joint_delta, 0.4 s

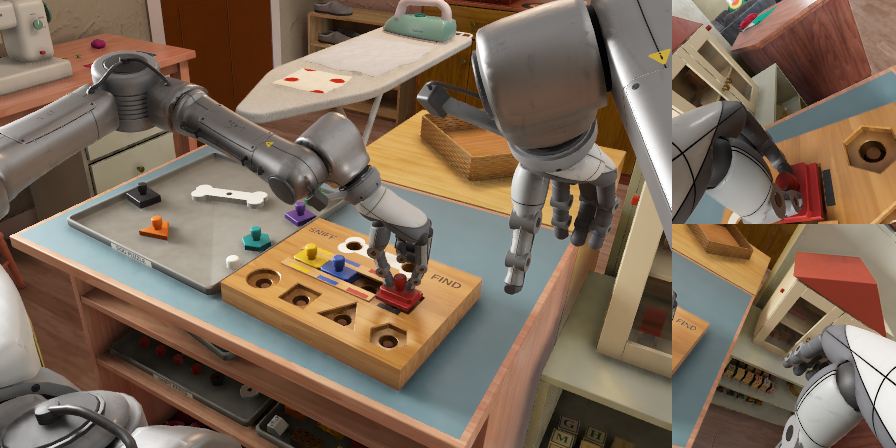R joints 90 92 -54 108 -87 85 -140, 528 -322 291, 0 0 -100, 100 0 0, 104, tips 9 -10 133, 25 112 135, 7 113 135, -11 113 131. L joints 92 42 -83 107 76 -44 32, 636 -70 76, 2 -4 -100, -50 87 -5, 7, tips 16 -33 134, 18 -65 135, 7 -47 73, -11 -45 65. Torso joints 542. Camera 33 -536 611, 61 61 -50, 71 -70 1

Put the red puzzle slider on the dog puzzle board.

L491498497501487504504493t500496499i501504499m500500500r500500500
